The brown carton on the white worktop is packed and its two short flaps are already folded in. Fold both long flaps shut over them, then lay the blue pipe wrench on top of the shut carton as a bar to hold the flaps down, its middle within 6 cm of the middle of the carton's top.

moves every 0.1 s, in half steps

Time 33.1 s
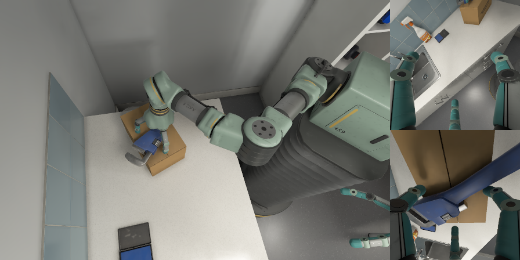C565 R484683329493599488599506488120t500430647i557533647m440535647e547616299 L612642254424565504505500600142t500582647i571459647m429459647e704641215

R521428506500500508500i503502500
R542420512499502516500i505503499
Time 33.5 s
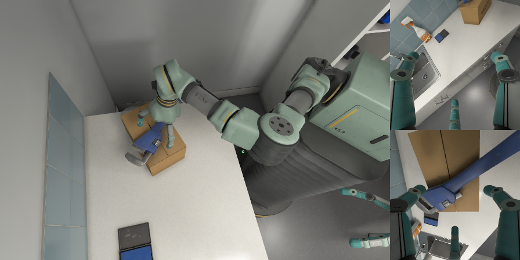C565 R489671330485598487598513488123t500430647i560534647m440535647e554607297 L612642254424565504505500600142t500582647i571459647m429459647e704640215

R577432523501502534500
R565444519500502527500
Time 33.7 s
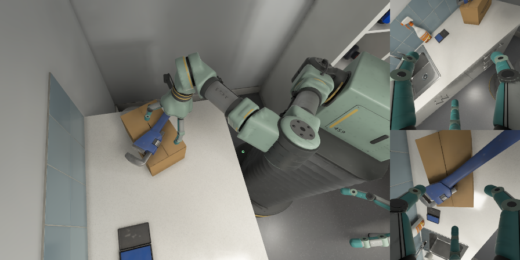C565 R495665332475596487596524487123t500430647i560535646m440535647e561603293 L613642254424565504505500600142t500582647i571459647m429459647e704640215

R548458514500502521500
R528476510
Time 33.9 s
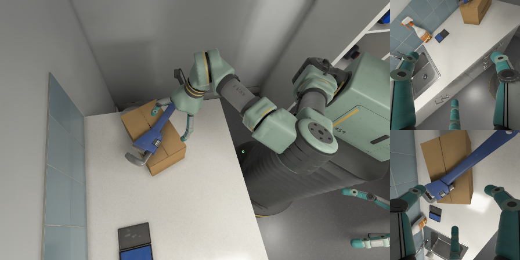C565 R499661333468594488594530486123t500430647i560535646m440535647e567601291 L613642254424565504505500600142t500582647i571459647m429459647e704640215

hold
hold
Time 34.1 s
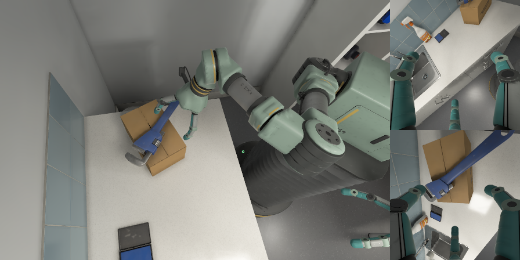C565 R501660334466593488594532486123t500430647i561535646m440535647e568600290 L613642254424565504505500600142t500582647i571459647m429459647e704640215

hold
hold
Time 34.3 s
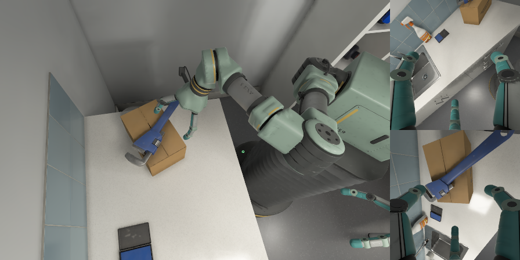C565 R501660334466593488594532486123t500430647i561535646m440535647e568600290 L612642254424565504505500600142t500582647i571459647m429459647e704641215

hold
hold
hold
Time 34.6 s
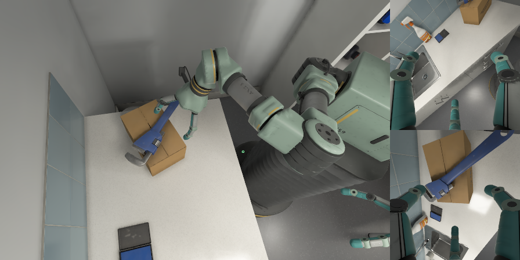C565 R501660334466593488594532486123t500430647i561535646m440535647e568600290 L613642254424565504505500600142t500582647i571459647m429459647e704640215

R499498502
hold
hold
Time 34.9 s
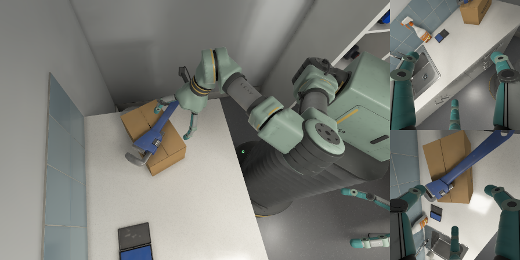C565 R501660334466593488594532486123t500430647i561535646m440535647e568600290 L613642254424565504505500600142t500582647i571459647m429459647e704640215

hold
hold
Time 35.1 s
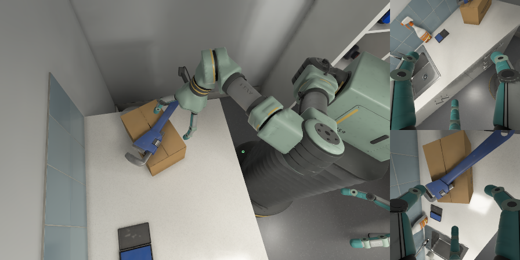C565 R501660334466593488594532486123t500430647i561535646m440535647e568600291 L613642254424565504505500600142t500582647i571459647m429459647e704640215

R501498502
hold
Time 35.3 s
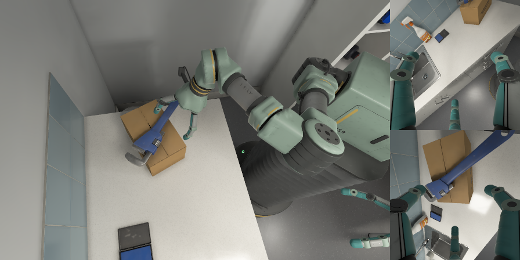C565 R501660334466593488594532486123t500430647i561535646m440535647e568600290 L613642254424565504505500600142t500582647i571459647m429459647e704640215

hold
hold
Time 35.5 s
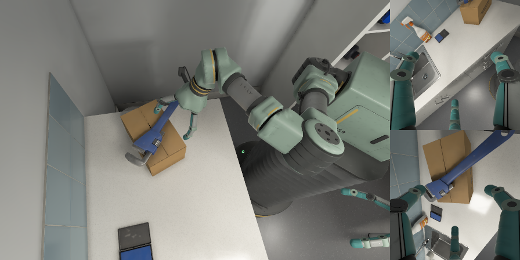C565 R501660334466593488594532486123t500430647i561535646m440535647e568600290 L613642254424565504505500600142t500582647i571459647m429459647e704640215

hold
hold
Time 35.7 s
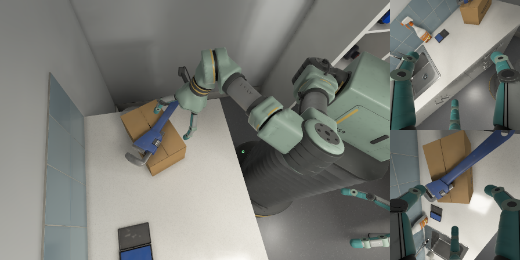C565 R501660334466593488594532486123t500430647i561535646m440535647e568600290 L613642254424565504505500600142t500582647i571459647m429459647e704640215

done
